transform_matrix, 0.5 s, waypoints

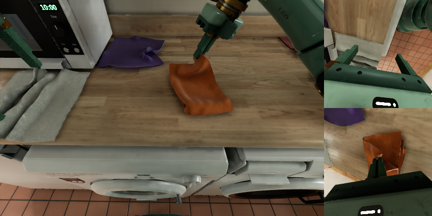R 591 -115 1014, 0 36 -93, 38 -86 -33, 3. L 372 254 1086, 11 0 -99, -99 1 -11, 108. Base. Head 0 52. Camera 197 0 1241, 62 0 -78, 0 -100 0
right matrix: 0.923 0.384 0.003 0.591 0.357 -0.862 0.361 -0.115 0.141 -0.332 -0.933 1.014; gripper: 0.003
left matrix: -0.011 -0.994 0.107 0.372 -1.000 0.011 0.000 0.254 -0.001 -0.107 -0.994 1.086; gripper: 0.108
base: 0.000 0.000 0.000
head: 0.001 0.902

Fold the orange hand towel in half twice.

right matrix: 0.744 0.668 0.008 0.555 0.610 -0.684 0.400 -0.107 0.273 -0.293 -0.916 1.052; gripper: 0.001
